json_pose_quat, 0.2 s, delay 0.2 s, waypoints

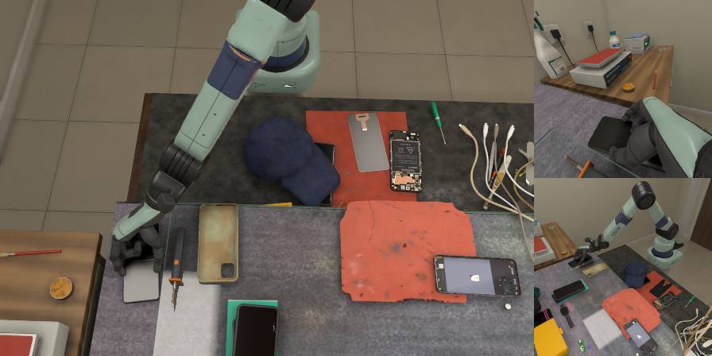R 605 -255 10, 68 10 -72, 14 -99 0, 34, tips 15 14 125, 15 81 125, 6 44 70, -10 40 62, -21 39 56. Camera 869 3 975, -44 -1 -90, -3 100 0
{"arm": {"position": [0.605, -0.255, 0.010], "rotation": [0.026, -0.926, -0.065, -0.371], "gripper": 0.034, "thumb": [0.015, 0.014, 0.125], "index": [0.015, 0.081, 0.125], "middle": [0.006, 0.044, 0.070], "ring": [-0.010, 0.040, 0.062], "little": [-0.021, 0.039, 0.056]}}

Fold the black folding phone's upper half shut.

{"arm": {"position": [0.604, -0.255, 0.011], "rotation": [0.030, -0.904, -0.063, -0.422], "gripper": 0.019, "thumb": [0.017, 0.040, 0.119], "index": [0.017, 0.054, 0.119], "middle": [0.006, 0.044, 0.067], "ring": [-0.010, 0.040, 0.059], "little": [-0.020, 0.040, 0.055]}}
